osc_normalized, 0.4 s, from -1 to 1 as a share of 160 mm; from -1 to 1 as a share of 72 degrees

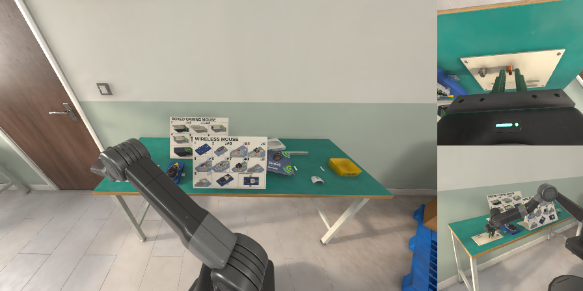R 406 678 37, 36 8 -93, -23 97 0, 20. Base. Head 14 34. Camera -84 26 687, 80 20 -57, 25 -97 0

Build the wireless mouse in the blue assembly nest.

[0.003, -0.001, -0.012, 0.003, 0.002, 0.005, 0.64, 0.000, 0.000, 0.000, 0.000, 0.000]
